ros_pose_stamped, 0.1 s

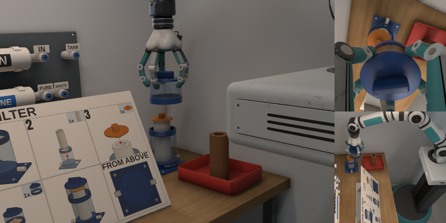R 692 -128 267, 0 0 -100, -86 52 0, 86, tips 0 -50 146, 49 -16 146, 30 42 146, -30 42 146, -48 -15 146. Camera -154 575 403, 75 -63 -20, -65 -76 -4
pose: {position: {x: 0.6920, y: -0.1276, z: 0.2672}, orientation: {x: 0.492, y: -0.871, z: -0.001, w: 0.000}}
gripper: {position: 0.0861}
thumb: {thumb_x: 0.0000, thumb_y: -0.0501, thumb_z: 0.1462}
index: {index_x: 0.0486, index_y: -0.0157, index_z: 0.1462}
middle: {middle_x: 0.0300, middle_y: 0.0420, middle_z: 0.1463}
ring: {ring_x: -0.0301, ring_y: 0.0417, ring_z: 0.1463}
little: {little_x: -0.0481, little_y: -0.0154, little_z: 0.1460}

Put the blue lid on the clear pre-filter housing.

pose: {position: {x: 0.7252, y: -0.1403, z: 0.2528}, orientation: {x: 0.526, y: -0.851, z: -0.001, w: 0.001}}
gripper: {position: 0.0713}
thumb: {thumb_x: 0.0000, thumb_y: -0.0253, thumb_z: 0.1387}
index: {index_x: 0.0135, index_y: -0.0030, index_z: 0.1332}
middle: {middle_x: 0.0085, middle_y: 0.0113, middle_z: 0.1336}
ring: {ring_x: -0.0082, ring_y: 0.0117, ring_z: 0.1333}
little: {little_x: -0.0131, little_y: -0.0039, little_z: 0.1334}
